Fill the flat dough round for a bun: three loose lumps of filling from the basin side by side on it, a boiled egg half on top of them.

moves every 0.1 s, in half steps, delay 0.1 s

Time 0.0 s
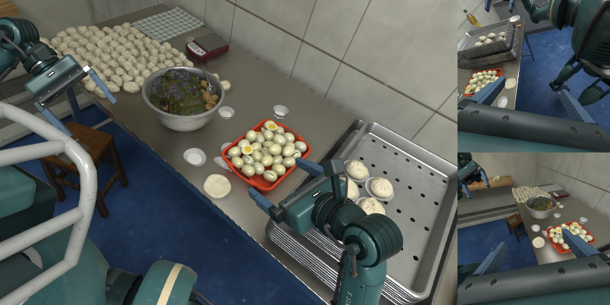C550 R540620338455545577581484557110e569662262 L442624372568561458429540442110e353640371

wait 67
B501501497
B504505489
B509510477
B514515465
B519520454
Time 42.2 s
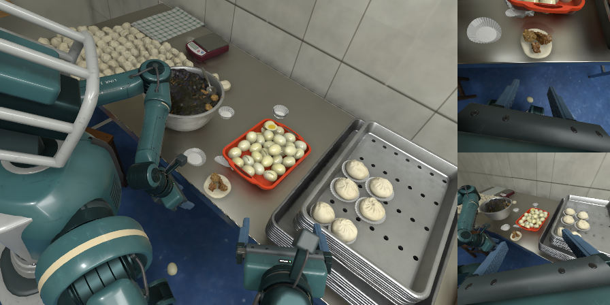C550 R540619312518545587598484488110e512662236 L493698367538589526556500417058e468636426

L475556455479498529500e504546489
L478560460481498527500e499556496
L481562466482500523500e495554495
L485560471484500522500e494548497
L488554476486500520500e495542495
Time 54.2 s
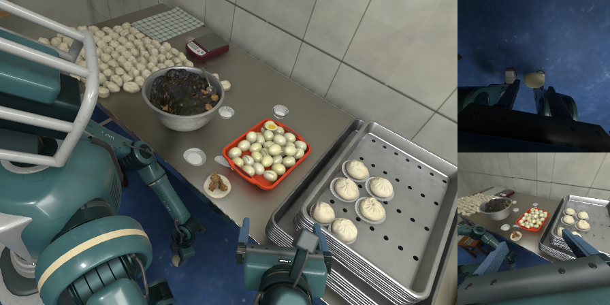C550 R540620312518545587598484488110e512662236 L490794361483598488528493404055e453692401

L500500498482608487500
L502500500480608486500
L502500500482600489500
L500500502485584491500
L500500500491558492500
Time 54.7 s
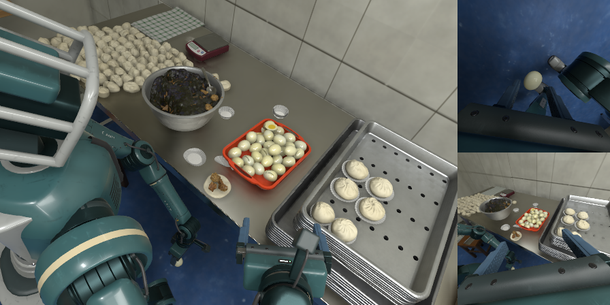C550 R540620312518545587598484488110e512662236 L490794361483598488437480425055e454691401

L500500500494526497500
L498500500498506500500
hold
L500500500
hold
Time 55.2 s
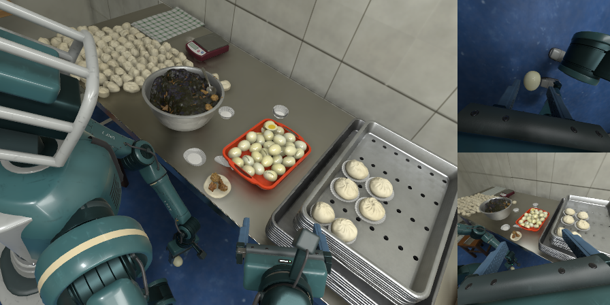C550 R540620312518545587598484488110e512662236 L490794361483598488424479439055e454691401

hold
L502510500492502501503
L506520501484504501500
L508524501484504501500
L506526501488504500500
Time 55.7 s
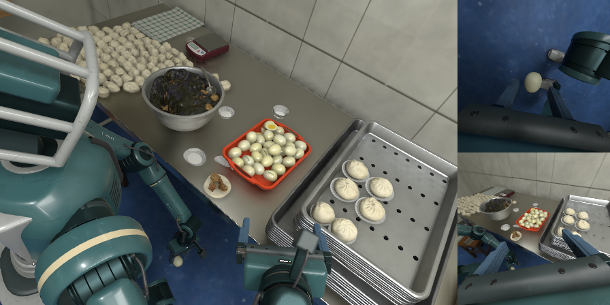C550 R540620312518545587598484488110e512662236 L491797361482596481423474442058e452693397

L502522498492502499500
L500518500
L500510500500500500500
hold
hold
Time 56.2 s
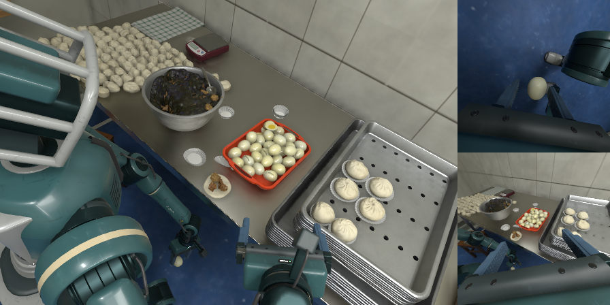C550 R540620312518545587598484488110e512662236 L491802361482595477422471444058e451695390

hold
L500500500500500500477
hold
L500500500
hold
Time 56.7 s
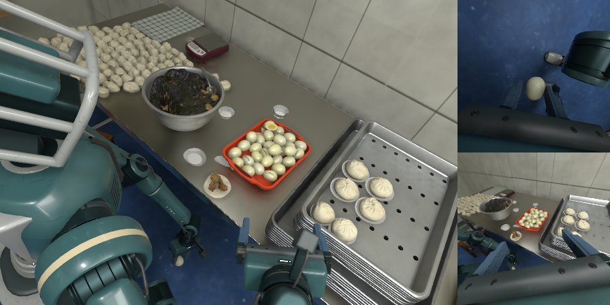C550 R540620312518545587598484488110e512662236 L491802361482595477422471444035e451695390

L500500500500500500497
hold
hold
hold
L502490500
L500480500
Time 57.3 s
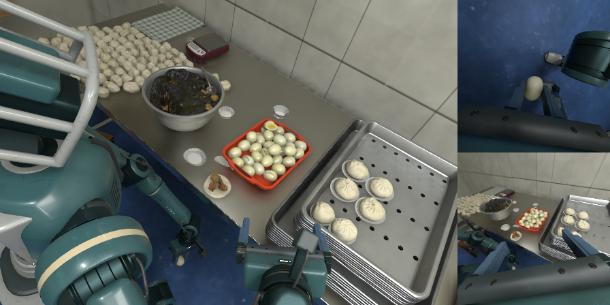C550 R540620312518545587598484488110e512662236 L491801361482595477422471444033e451695391

L492478497
L485482491
L484484489
L485488491
L493492495
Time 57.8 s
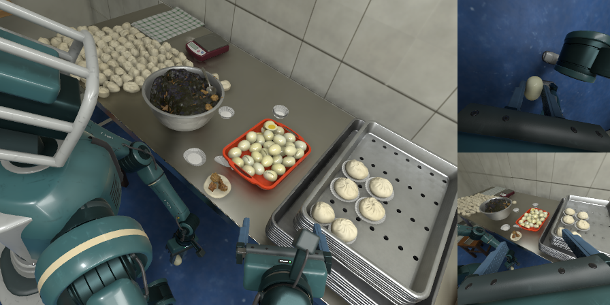C550 R540620312518545587598484488110e512662236 L488796359482596477422472444033e451693402

hold
hold
hold
L499486494503500496500
L502472490503500494500
L502458488506500491500e519468534
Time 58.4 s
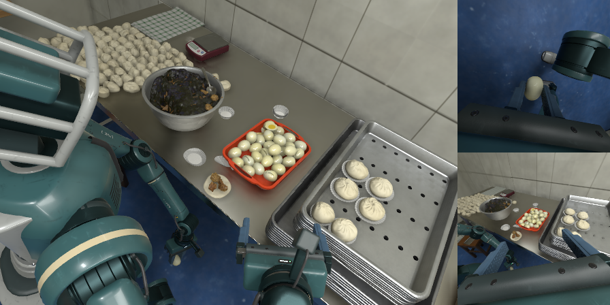C550 R540620312518545587598484488110e512662236 L488794358483596478422473444033e452691406

L503448484508500489500e525460535
L503434480508500489500
L505422481508500489500
L505416483508500489500
L505412481508500491500
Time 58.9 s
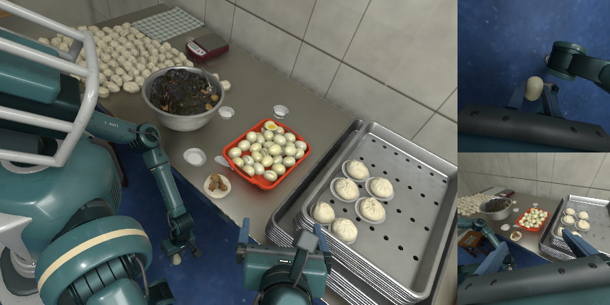C550 R540620312518545587598484488110e512662236 L489776353494599485419486442033e459679415

L507410483508500491500
L506410487507500493500
L504408489505500495500
L504410490505500497500
L503410494504500499500
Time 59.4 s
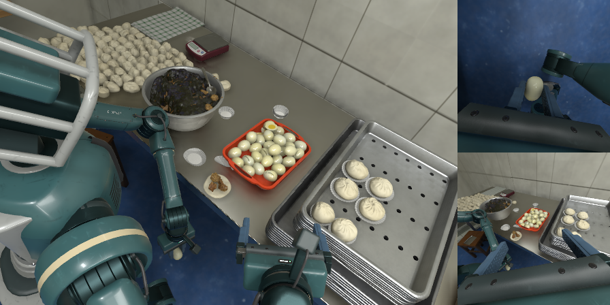C550 R540620312518545588598484488110e512662236 L490751349501600491419496442033e465665419

L503408496502500498500
L504408501
L503408505
L503410509500502502500e505442517
L504408511
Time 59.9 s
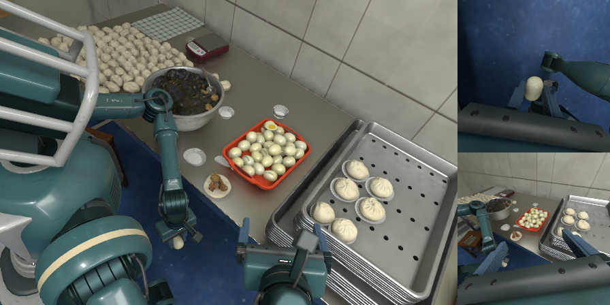C550 R540620312518545588598484488110e512662236 L491726349502600492419497442033e468651423

L509412520500502502500
L515420531499502504500
L525426543497502504500
L534434552495502503500
L538446561497502504500
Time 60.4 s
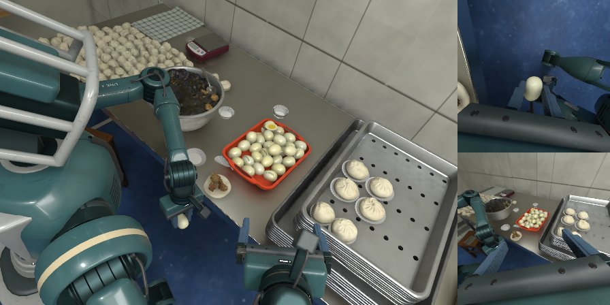C550 R540620312518545588598484488110e511662236 L495704358500600491417495444033e464639432

L542456564497502504500
L544466564497502504500
L542474562497502504500
L539484555497502504500
L540490551
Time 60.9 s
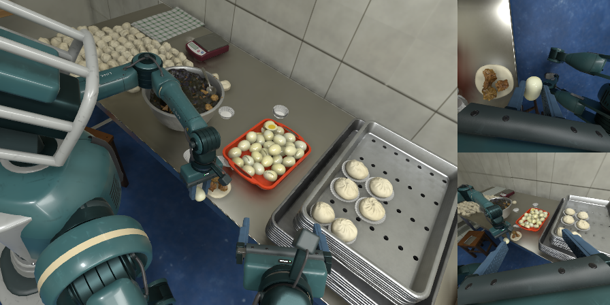C550 R540620312518545587598484488110e511662236 L506693374497599488417490446033e459636438

L537496547498500502500
L533500542
L529504535500500502500
L525504531
L522506524
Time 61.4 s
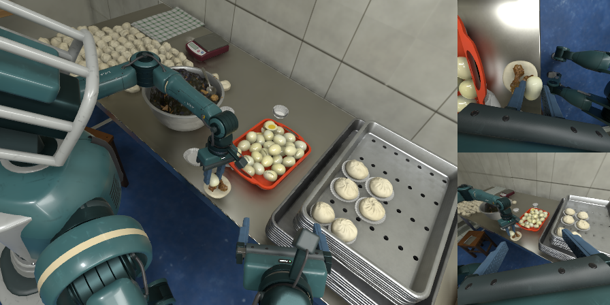C550 R540620312518545587598484488110e511662236 L515693386495599486416488446033e459637439

L517504519
L510502512
hold
hold
hold
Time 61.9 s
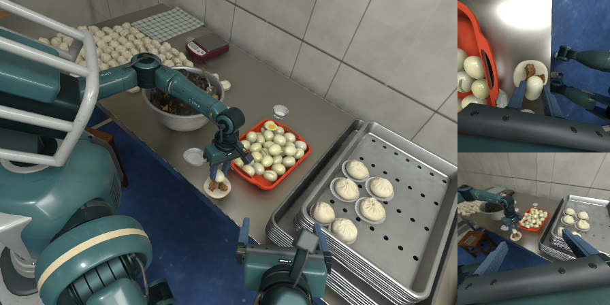C550 R540620312518545587598484488110e511662236 L518693389495599486416488446033e459637438

hold
L500510498497500504500
L503520496497500506500
L503524496497500506500
L501522496497500504500
L500518498
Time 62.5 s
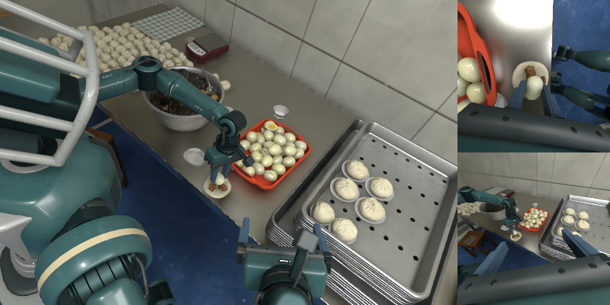C550 R540620312518545587598484488110e511662236 L519697389491598484417484447033e460640437

L500514500
L500508500
hold
hold
L500502500500500500522
hold
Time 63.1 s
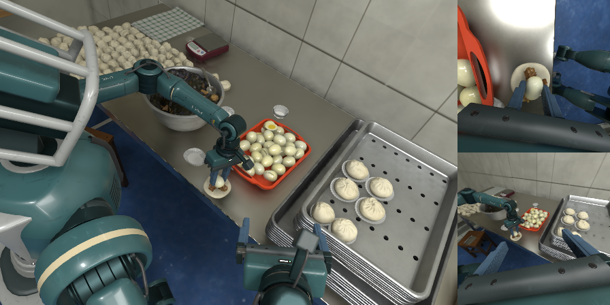C550 R540620312518545587598484488110e511662236 L519700388491598484417484447032e460641437

L500502500
L500498500
L500482500
L498464502498500498500
L492448509493496493500
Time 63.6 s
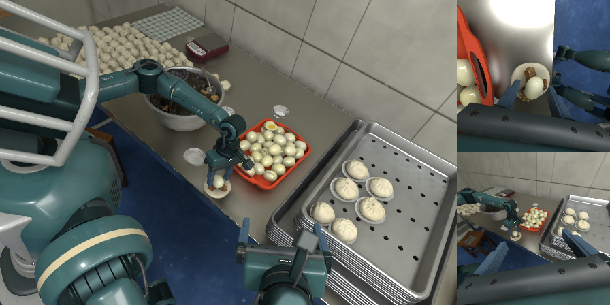C550 R540620312518545587598484488110e511662236 L519698388491598483417484447054e460639437

L485438518490492486500
L478440523487490482500
L476446524485488481500
L480454523485488481500
L483460519489490484500
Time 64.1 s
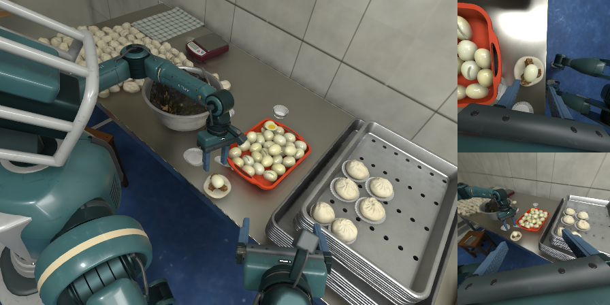C550 R540620312518545588598484488110e511662236 L514682394508596473420490441054e445635451

L485468516490494488500
L490474512491496490500
L495486507
hold
L500500500500498500500
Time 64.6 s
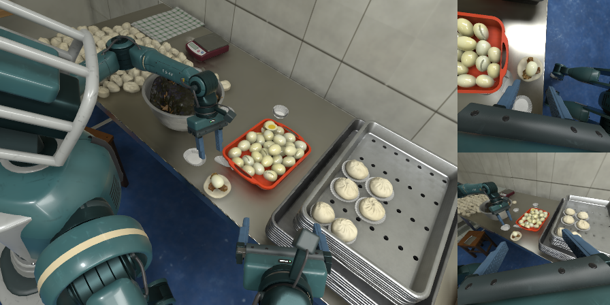C550 R540619312518545588598484488110e511662236 L511676397518593467422493438054e438635455

hold
L500502500500500500500
hold
hold
hold
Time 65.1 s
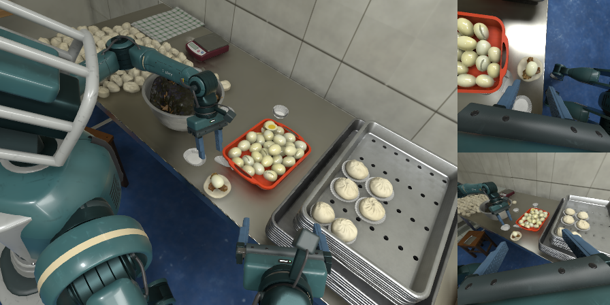C550 R540620312518545587598484488110e511662236 L511676397518593467422493438054e438635455

hold
hold
hold
hold
hold
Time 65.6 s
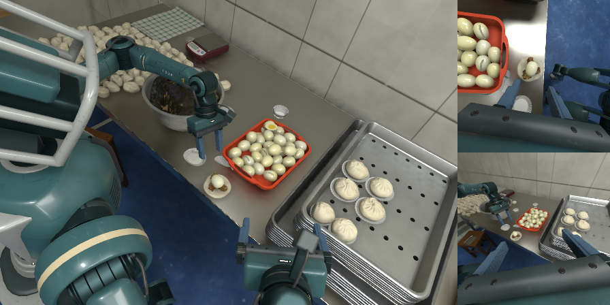C550 R540620312518545587598484488110e511662236 L511676397518593467422493438054e438635455

hold
hold
hold
hold
hold
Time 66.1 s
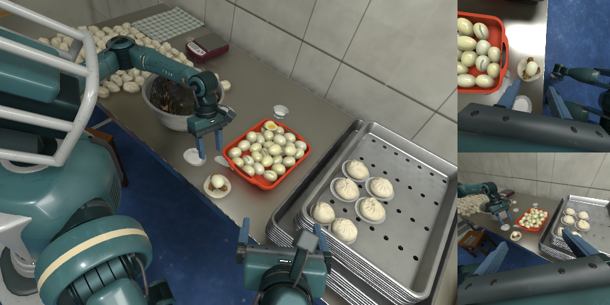C550 R540620312518545587598484488110e511662236 L511676397518593467422493438054e438635455

done
